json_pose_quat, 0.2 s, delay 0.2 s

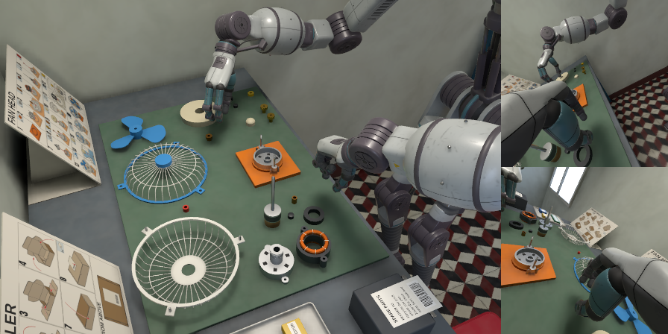R 626 -297 104, 14 15 -98, 71 67 21, 40, tips 21 28 153, 33 88 155, 9 88 155. L 473 79 99, 1 -7 -100, -10 99 -7, 12, tips 21 -35 153, 23 -81 155, 9 -54 93. Base. Camera 943 701 844, -28 -68 -68, -92 40 -2
{"right": {"position": [0.626, -0.297, 0.104], "rotation": [0.037, 0.393, 0.914, 0.098], "gripper": 0.040, "thumb": [0.021, 0.028, 0.153], "index": [0.033, 0.088, 0.155], "middle": [0.009, 0.088, 0.155]}, "left": {"position": [0.473, 0.079, 0.099], "rotation": [0.003, -0.053, 0.998, -0.036], "gripper": 0.012, "thumb": [0.021, -0.035, 0.153], "index": [0.023, -0.081, 0.155], "middle": [0.009, -0.054, 0.093]}, "base": [0.000, 0.000, 0.000]}

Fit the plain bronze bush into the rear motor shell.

{"right": {"thumb": [0.022, 0.027, 0.153], "middle": [0.009, 0.088, 0.154]}, "left": {"position": [0.482, 0.073, 0.101], "rotation": [0.001, -0.037, 0.999, -0.037], "gripper": 0.013, "index": [0.023, -0.082, 0.156]}}
